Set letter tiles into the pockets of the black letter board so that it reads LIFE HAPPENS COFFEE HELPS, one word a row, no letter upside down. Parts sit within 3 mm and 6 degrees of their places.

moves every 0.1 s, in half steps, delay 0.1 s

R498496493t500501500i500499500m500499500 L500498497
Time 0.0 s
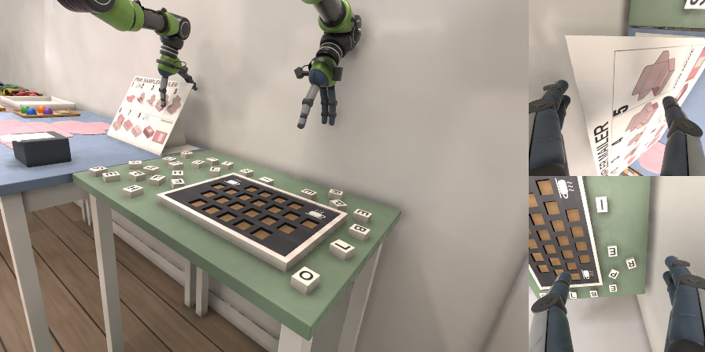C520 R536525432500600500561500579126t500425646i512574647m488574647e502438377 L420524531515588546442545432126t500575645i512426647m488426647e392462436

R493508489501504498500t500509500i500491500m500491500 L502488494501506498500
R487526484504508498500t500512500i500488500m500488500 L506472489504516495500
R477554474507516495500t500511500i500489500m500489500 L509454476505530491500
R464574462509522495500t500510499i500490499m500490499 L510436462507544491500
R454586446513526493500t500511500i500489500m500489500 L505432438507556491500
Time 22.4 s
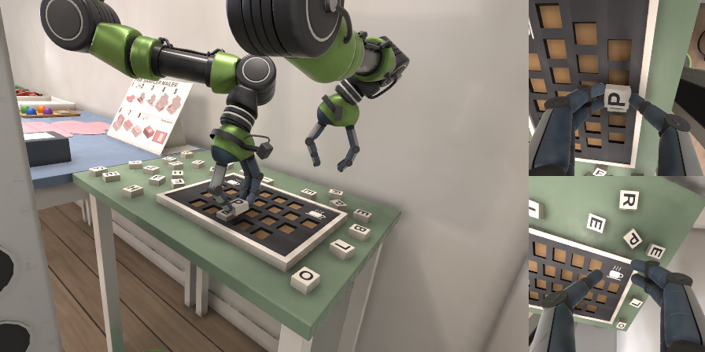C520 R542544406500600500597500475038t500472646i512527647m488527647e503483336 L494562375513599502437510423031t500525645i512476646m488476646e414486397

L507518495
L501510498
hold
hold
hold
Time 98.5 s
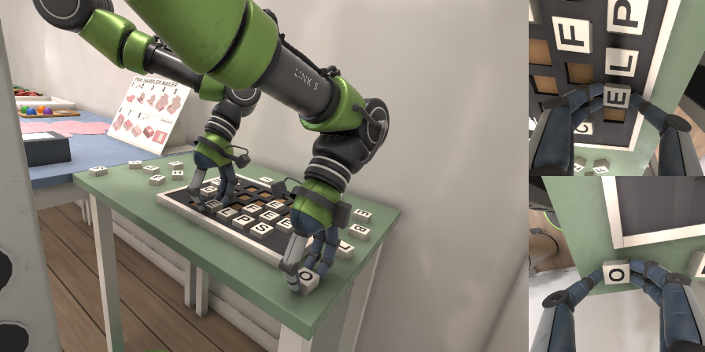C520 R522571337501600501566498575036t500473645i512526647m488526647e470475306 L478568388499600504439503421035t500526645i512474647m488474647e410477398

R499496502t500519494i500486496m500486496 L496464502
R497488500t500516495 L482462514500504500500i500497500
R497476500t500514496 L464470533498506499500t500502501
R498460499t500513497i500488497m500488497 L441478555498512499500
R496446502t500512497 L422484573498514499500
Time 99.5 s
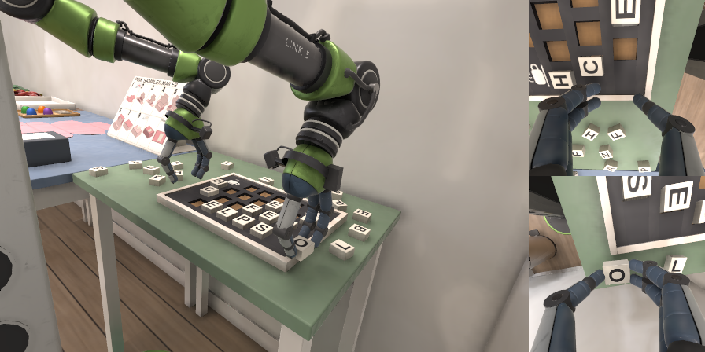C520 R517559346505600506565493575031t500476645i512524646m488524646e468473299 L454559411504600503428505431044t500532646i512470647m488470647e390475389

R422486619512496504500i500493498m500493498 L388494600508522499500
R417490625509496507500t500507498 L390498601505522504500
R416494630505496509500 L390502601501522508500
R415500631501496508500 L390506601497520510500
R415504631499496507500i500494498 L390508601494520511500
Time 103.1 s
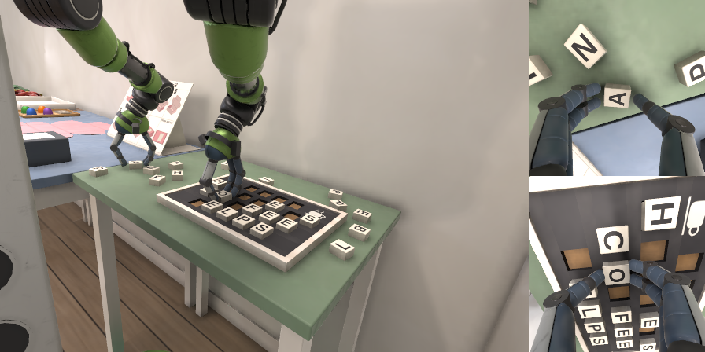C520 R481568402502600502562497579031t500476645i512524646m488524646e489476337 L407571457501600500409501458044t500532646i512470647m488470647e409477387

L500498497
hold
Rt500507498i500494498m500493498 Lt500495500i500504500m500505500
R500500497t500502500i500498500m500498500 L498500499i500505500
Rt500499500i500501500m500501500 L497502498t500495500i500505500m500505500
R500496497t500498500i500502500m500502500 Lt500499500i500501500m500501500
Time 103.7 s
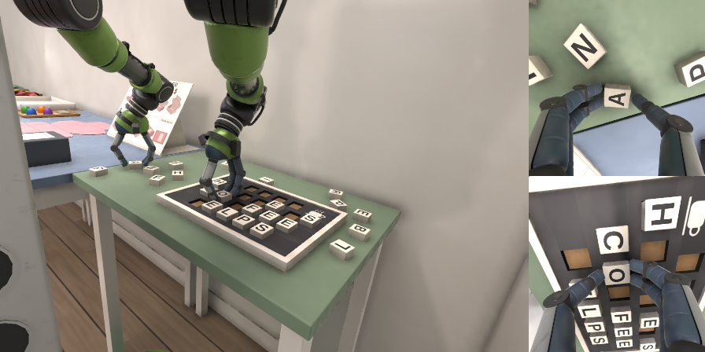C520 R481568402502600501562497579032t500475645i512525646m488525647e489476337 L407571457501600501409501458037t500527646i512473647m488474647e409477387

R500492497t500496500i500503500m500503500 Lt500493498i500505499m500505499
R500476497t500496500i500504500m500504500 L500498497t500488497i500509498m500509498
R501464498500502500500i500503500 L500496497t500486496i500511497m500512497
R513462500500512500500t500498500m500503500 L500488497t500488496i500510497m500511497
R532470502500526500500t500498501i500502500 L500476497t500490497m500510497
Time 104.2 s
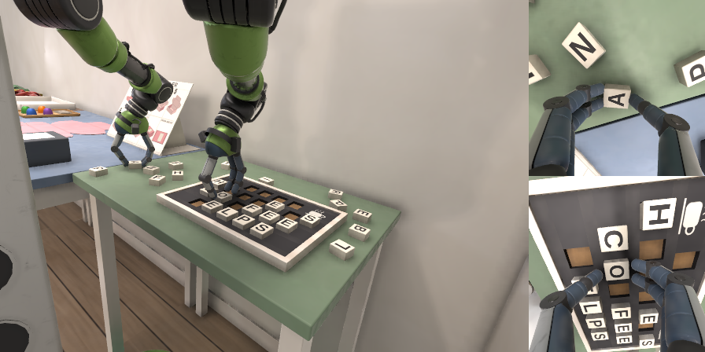C520 R481565402502600502562497579041t500471645i512529646m488529647e489476335 L407571457501600501409501458031t500524645i512475647m488476647e409477387

R553480504502544501500 L500458497t500491498i500508498m500509498
R569484506502558501500 L502444497t500492498i500507498m500508498
R582488509502570501500 L519444489501496498500
R589488509502576501500 L539452480501492498500t500492498i500506499m500507498
R594490510502580501500 L568464462500488497500t500493498
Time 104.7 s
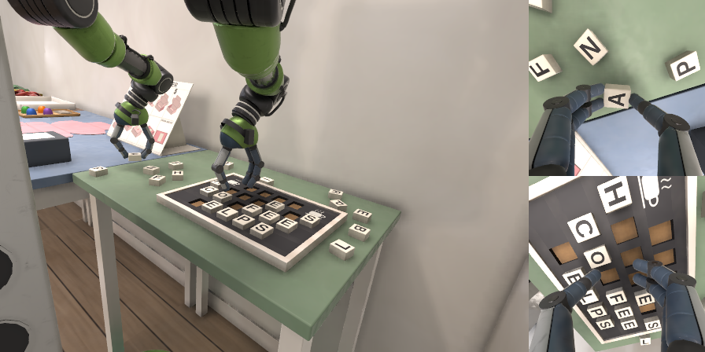C520 R493560404502600501585498553045t500469646i512530646m488530647e491476332 L408562456502600501410502457031t500524645i512476646m488476647e408476383

R595490509500580500500 L595474450499484494500
R597492510500580500500 L614480439501480493500m500506498
R597494510500580500500 L624484432503478490500
R595496511502582501500 L631488427506478487500i500505499
R595498511502582501500 L632490426505476484500
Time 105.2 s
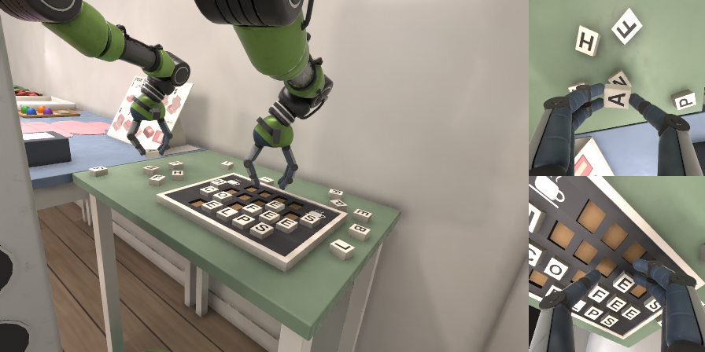C520 R512559406501600500600499501045t500469646i512530646m488530647e495476332 L428558446505600503416506447031t500524645i512475647m488476646e401475381

R597500510500582500500 L633494424504476482500
R595502509500580500500 L633496424501476483500i500506498
R595504509501580498500 L635502425496476486500
R595506511501582498500 L635506428489476491500
R595508511501582498500 L637510430487476497500
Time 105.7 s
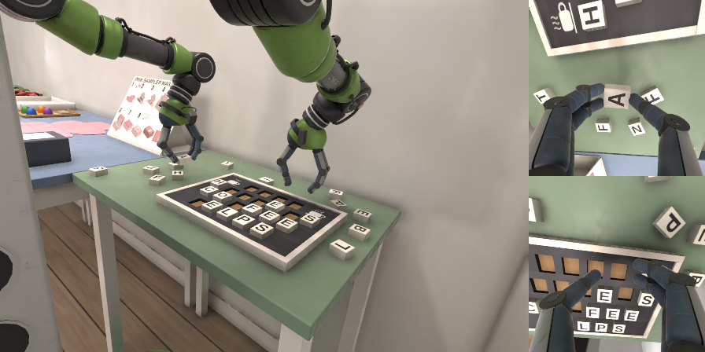C520 R531560408501600499585499448045t500469646i512530646m488530647e499476333 L455557432513599507426514434031t500524645i512475646m488476646e398476387

R594508510500580500500 L634512430487478500500t500492498i500507498m500508498
R588512508498574499500 L623516434490480500500
R576512507500564497500 L607520442492482497500
R559514506500550497500 L583522453495484496500
R543514503501538498500 L560522466497488495500
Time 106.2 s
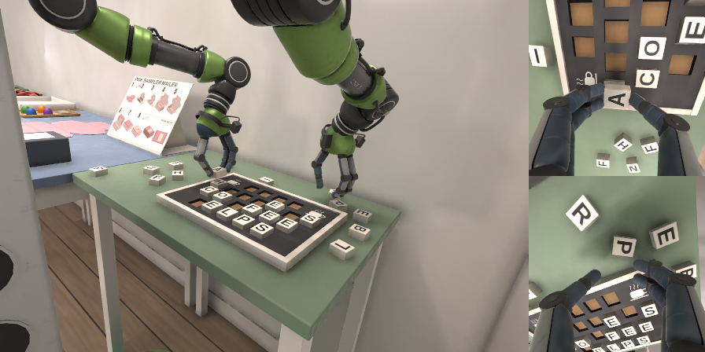C520 R548562410500600498552499415045t500469646i512530646m488530647e503475335 L477560420512599503435510425031t500524645i512476646m488476646e408477396

R526516503501524498500 L534524479
R512520501 L517524491
R503516500 L505518497
L501510498
hold
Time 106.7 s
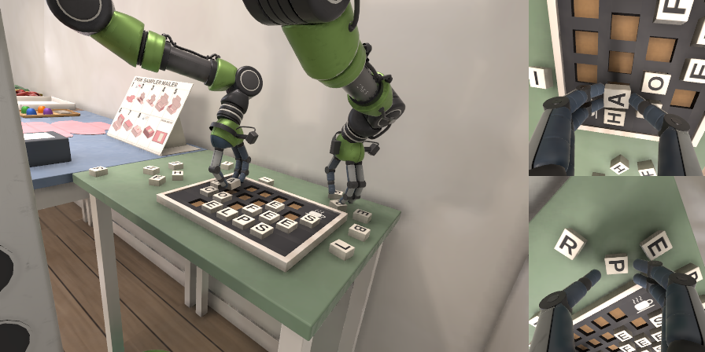C520 R553566411500600499536499407045t500469646i512530646m488530647e506474337 L485565416514599502439510421031t500524645i512476646m488476646e413477398

hold
hold
L498506499502502501500
L500510500503504502500
L498512499503504505500
L498510499501502508500
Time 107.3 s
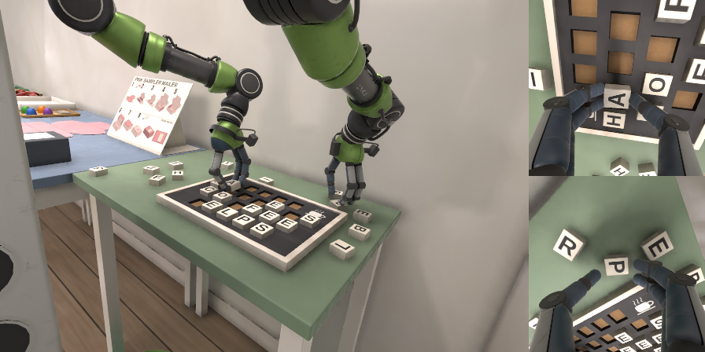C520 R553566411501600499536499407045t500469646i512530646m488530647e506474337 L485566416513599503438510422031t500524645i512476646m488476646e414477399

L500512497499500517500
L504512498499500524500
L506508499500500523500
hold
hold
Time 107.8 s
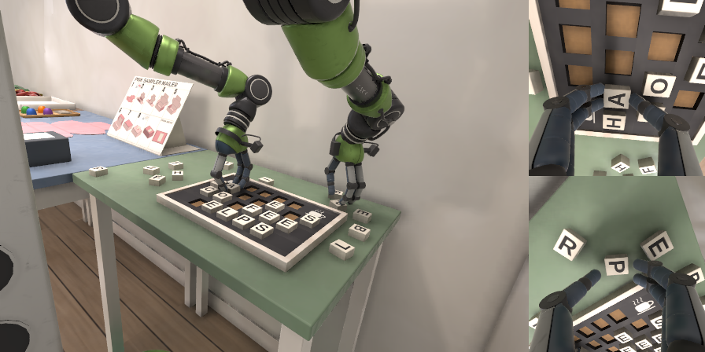C520 R553566411501600499536499407045t500469646i512530646m488530647e506474337 L485568416501600502437503422031t500524645i512476646m488476646e422477402

hold
hold
Lt500491497
Lt500493498i500506499m500506499
Lt500498500i500502500m500502500
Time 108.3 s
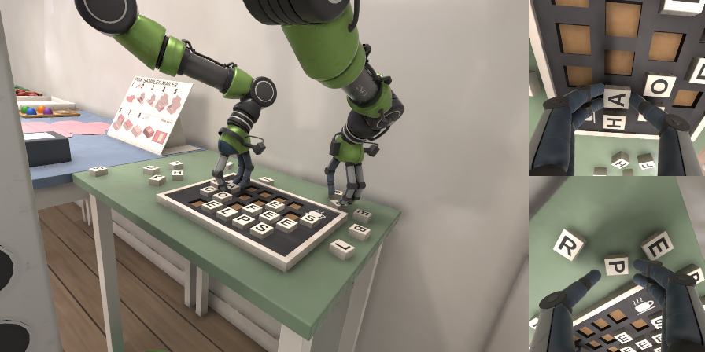C520 R553566411501600499536499407045t500469646i512530646m488530647e506474337 L485568416499600502437501422031t500524645i512476646m488476646e423476402

L498500499t500501500i500499500m500499500
L498498499t500502500i500498500m500498500
L498494499t500504500i500497500m500497500
L498478499t500505500i500496500m500496500
L496462499
L475460503500494500500m500497500
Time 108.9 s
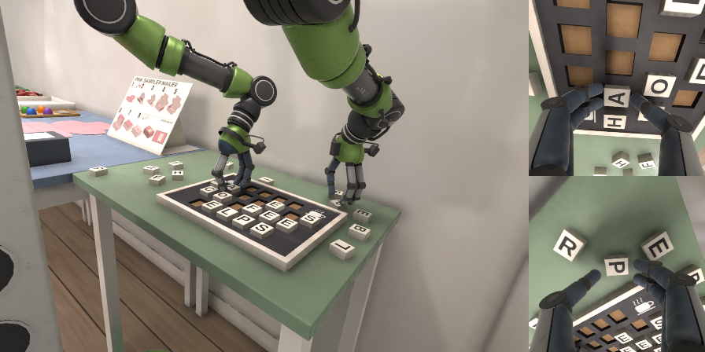C520 R554566411500600499536499407045t500469646i512530646m488530647e506474337 L486566416499600503437502422040t500529645i512472647m488472647e422477401

L451466510500486500500t500502501
L415474517498476499500i500499500
L390478523500468497500
L367484527500464497500
L354490530501460498500
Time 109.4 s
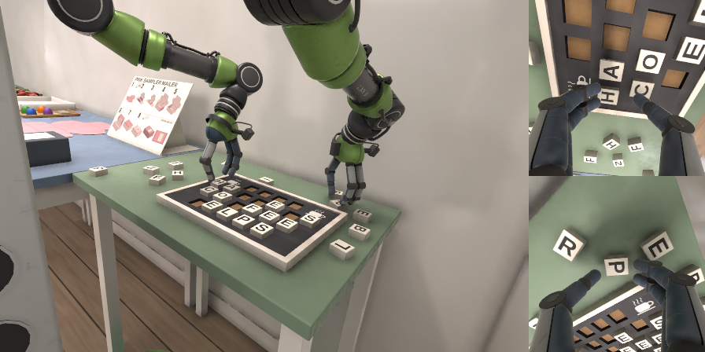C520 R553566411500600499536499407045t500469646i512530646m488530647e506474337 L473560419500600502448502415045t500532646i512470647m488470647e406477395

L348498531500458500500
L350504529500458500500
L363510525500462500500
L383514523502466501500
L411520516502474501500
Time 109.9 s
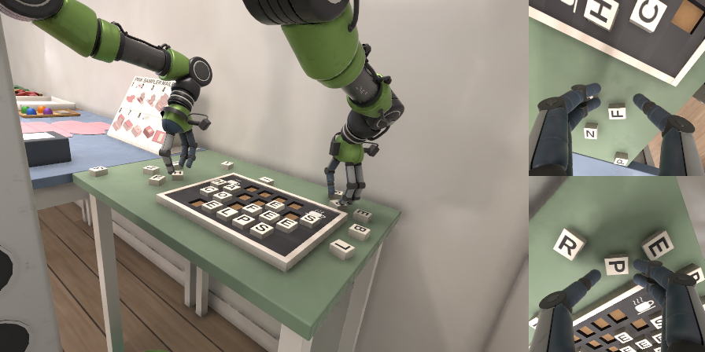C520 R553566411500600499536499407045t500469646i512530646m488530647e506474337 L444560426501600501473501404045t500532646i512470647m488470647e396474379

L435524512502482501500
L461528508502490501500
L478526503
L490520500
hold
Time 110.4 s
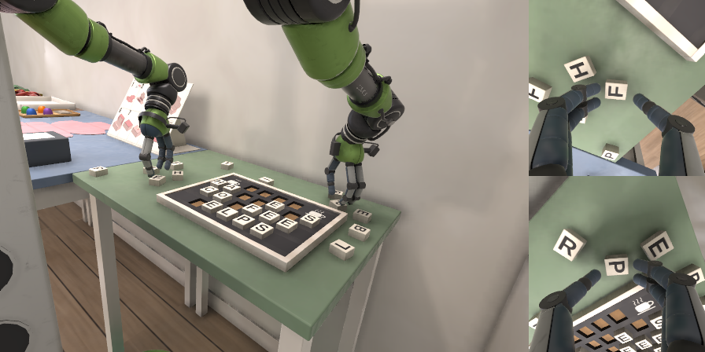C520 R553566411501600499536499407045t500469646i512530646m488530647e506474337 L434565428500600501483501402045t500532646i512470647m488470647e399474375

L498504499
hold
hold
L500508500
L500514500
L500520500
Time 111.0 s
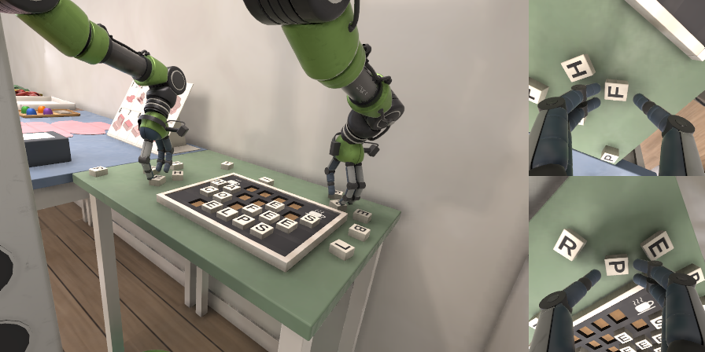C520 R553566411501600499536499407045t500469646i512530646m488530647e506474337 L434567428500600502483502402045t500532646i512470647m488470647e399474376

L500520500
L500518500
L500512500
hold
hold
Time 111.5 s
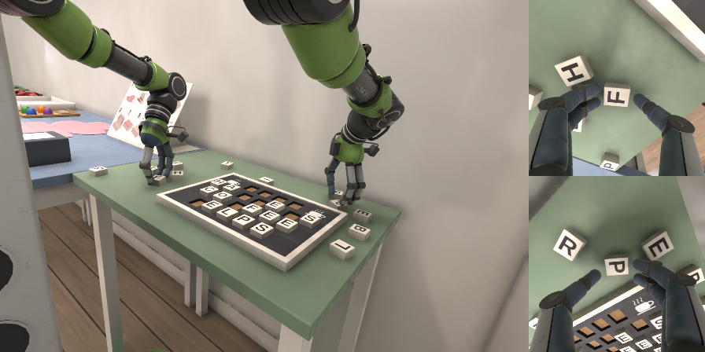C520 R553566411501600499536499407045t500469646i512530646m488530647e506474337 L434570428500600502483502402045t500532646i512470647m488470647e400474377

hold
L498500499
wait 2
L497500500t500494500i500505500m500505500
L496502499
Lt500494500i500505500m500505500
Lt500497499i500502500
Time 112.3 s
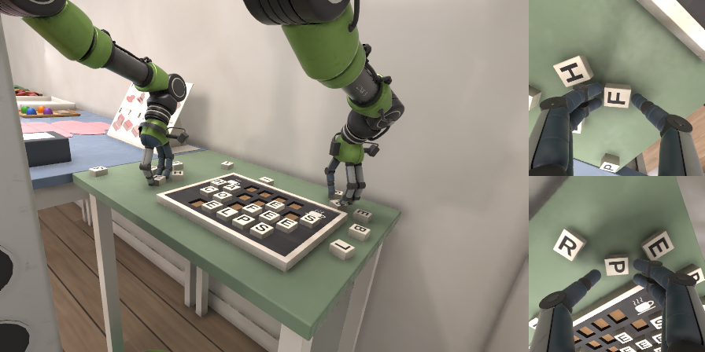C520 R553566411501600499536499407045t500469646i512530646m488530647e506474337 L434571428500600502483502402036t500527646i512473647m488474647e400475377

Lt500491497i500506498m500507498
L498496499t500486495i500510497m500511497
L498488499
L498476499t500489497
L498460499i500510498
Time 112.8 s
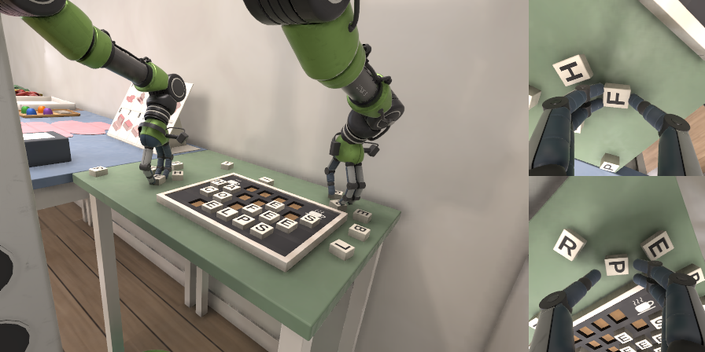C520 R553566411501600499536499407045t500469646i512530646m488530647e506474337 L434570428500600502483502402031t500523644i512475646m488475646e400474377

L502446497500502500500
L517444488498506499500
L537450476500510497500
L565462459501516496500i500509498m500509498
L590472446501522493500t500490498i500508498
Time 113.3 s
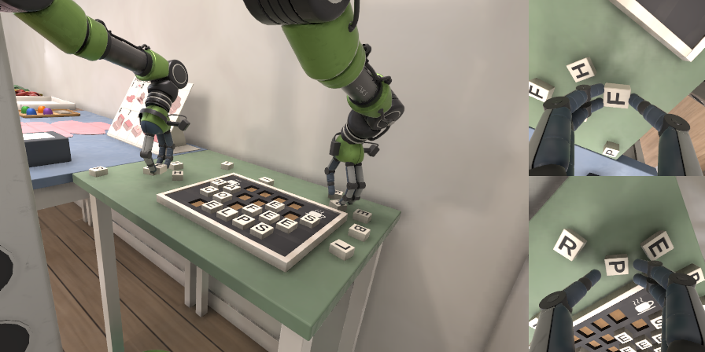C520 R553566411501600499536499407045t500469646i512530646m488530647e506474337 L437561426501600502479502402031t500524645i512476646m488476646e395473375

L613480434501528493500
L625486425500532490500t500491498m500508498
L634490420500534490500i500507498
L637496417500534490500t500492498i500506498m500507498
L638502415501534488500t500493498m500506498
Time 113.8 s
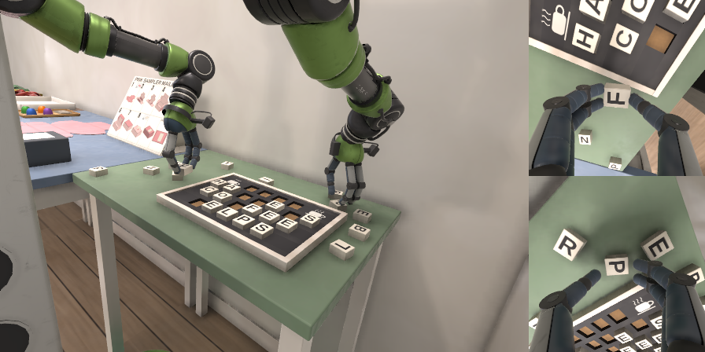C520 R553566411501600499536499407045t500469646i512530646m488530647e506474337 L460557413506600503461505408031t500524645i512476646m488476646e393475388

L637508417501532488500t500494498
L625514422500530490500i500505499
L609518433500526490500t500492498i500506499
L582524447501520493500t500491497i500507498m500507498
L560526463499514494500t500490497i500508498m500508498
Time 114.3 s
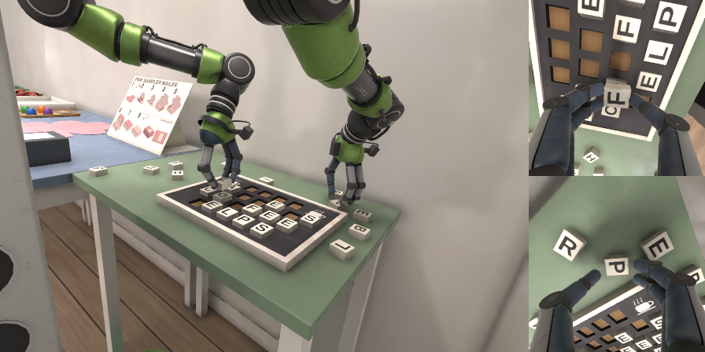C520 R553566411501600499536499407045t500469646i512530646m488530647e506474337 L484560399512599503443509418031t500524645i512475646m488476646e408477397

L534528479
L516526490
L505518497
L500510497500502500500
hold
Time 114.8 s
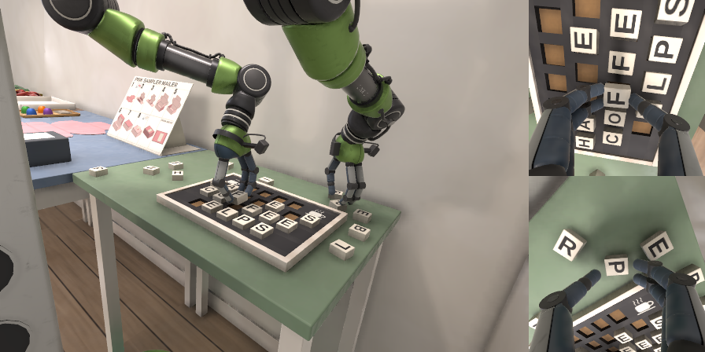C520 R553566411501600499536499407045t500469646i512530646m488530647e506474337 L490565395514599502440510421031t500524645i512476646m488476646e413477398

hold
hold
R500508500 L498506499501500498500
R501516498500502500500 L497510500503502500500
R501522498 L496512499503502502500
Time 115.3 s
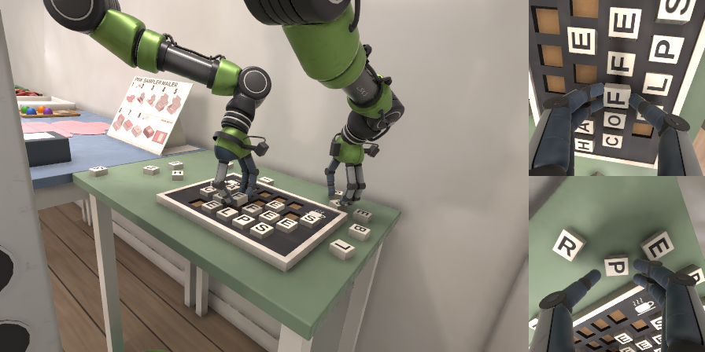C520 R554567411500600499536499407045t500469646i512530646m488530647e506474338 L490566395514599502439510421031t500524645i512476646m488476646e414477398

R501522498 L496510499502500507500
R498518499 L498512499500500516500
R498512499 L503512500499500524500
R498506499 L506508499498500522500
Li500509498m500509498
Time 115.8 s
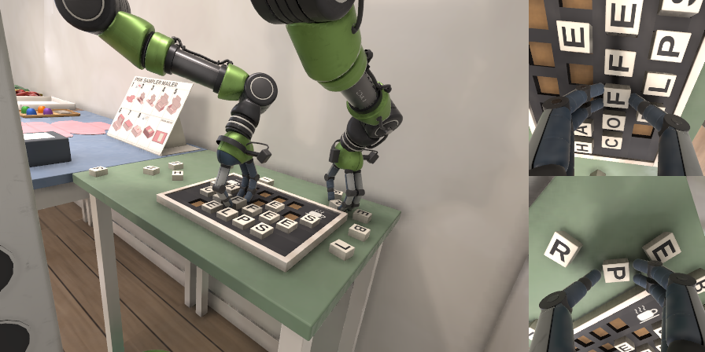C520 R554570411500600499536499407045t500469646i512530646m488530647e508473339 L490568395503600502438504422031t500524645i512476646m488476646e421477399

hold
hold
hold
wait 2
R500500500t500505500i500496500m500496500 Lt500493498i500507498m500507498
Rt500506500i500495500m500495500 L500500500t500498500i500502500m500502500
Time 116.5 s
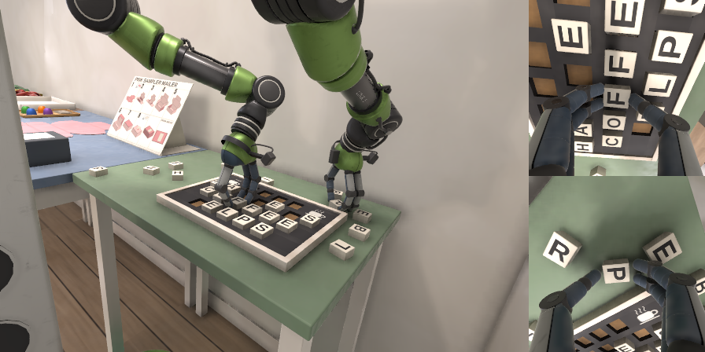C520 R554571411500600499536499407044t500469646i512530646m488530647e508473340 L491568395500600502438502422031t500524645i512475646m488476646e423477399

R498500499t500506500m500495500 L500498500t500501500i500499500m500499500
R498500499i500495500m500496500 L498494499t500502500i500498500m500498500
Rt500506498m500496499 L498478499t500503500i500497500m500497500
R498496499t500511496i500493498m500492498 L496464502t500504500i500496500m500496500
R498488499t500514495i500491497m500490497 L482462519i500497500
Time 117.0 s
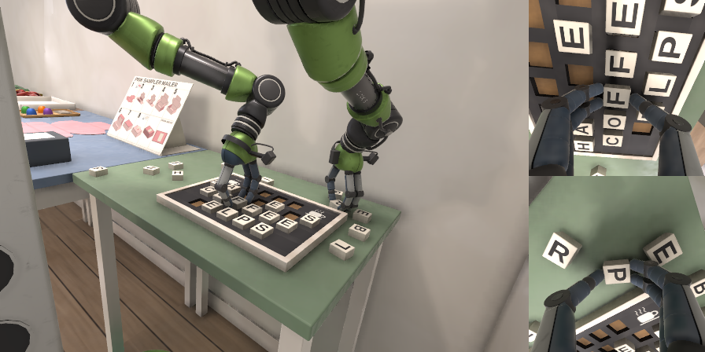C520 R554571411500600499536499407033t500475645i512525647m488525647e508473340 L491566395501600502438502422037t500527645i512473647m488473647e421477399

R498476499t500511497m500491498 L465472544500498500500t500503500
R498458499i500491498 L441482575t500502500i500499500
R494446498500498500500 L424486600500496500500t500502500m500499500
R482444496500484500500t500510497i500492498 L407488618501496498500
R469450494503468500500t500509498 L398488626504496495500
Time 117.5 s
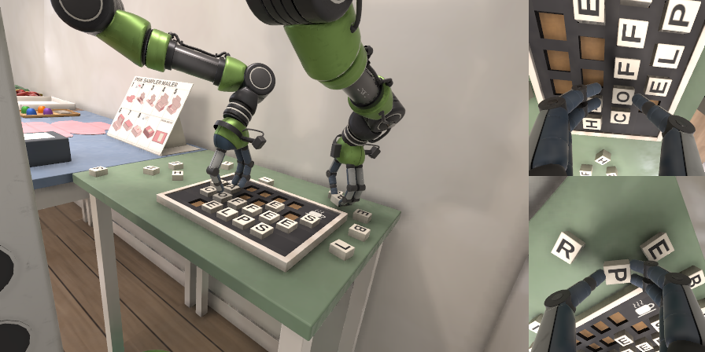C520 R554565411500600499536499407031t500477645i512525646m488525647e505474336 L482561407501600502439502421043t500531645i512470647m488470647e412477398

R452464490503444500500 L389488629507494491500
R437476486504426501500 L384488628511494489500
R426484485506410499500t500509498m500492498 L378490623512494491500
R418488484507402501500t500508498i500493499m500493498 L374490618514494496500
R416490484507398501500i500494499 L365492607513494500500
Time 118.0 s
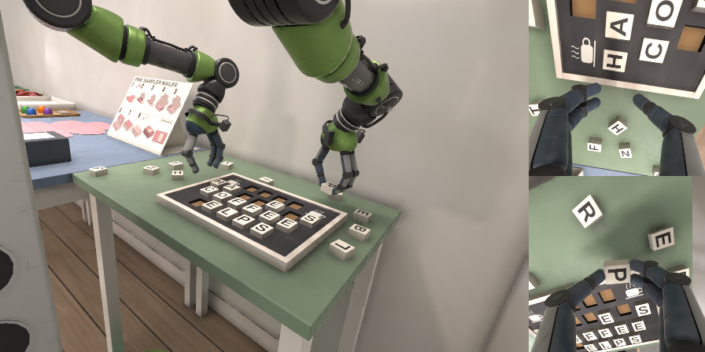C520 R543558409501600502572500431031t500476645i512525646m488525647e501475333 L461559433508600505443509419044t500531645i512470647m488470647e403477390

R414492483507398501500t500507498m500494498 L356494596513494503500
R412496482507396498500t500506498 L347498578508492506500
R414498480508396496500i500495499m500494499 L340500555503492510500
R414500480507396495500 L333504524496492512500
R414502483508396493500t500507498i500494498 L331508495490492513500
